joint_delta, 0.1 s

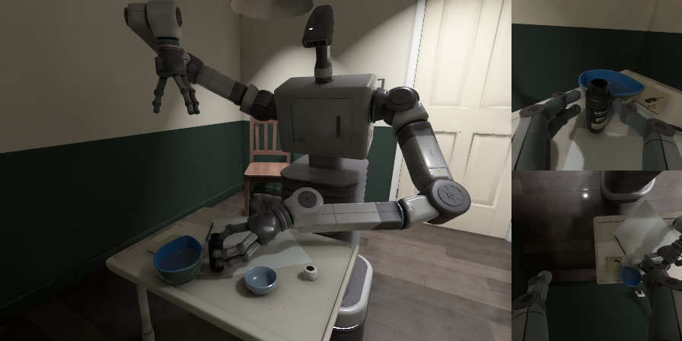R joints 155 54 -118 88 -65 102 120, 582 -305 354, 0 0 -100, 0 100 0, 126, tips 0 -75 146, 12 74 147, -12 74 147. L joints 56 28 -69 97 -9 -25 147, 724 -53 53, 73 -62 -29, -65 -76 0, 45, tips 0 31 146, 12 -31 147, -12 -31 147. Torso joints 111. Camera 1128 276 380, -84 -48 -27, -49 87 -1

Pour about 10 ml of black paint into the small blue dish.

L500500500500500500500490t500494500i500505500m500505500
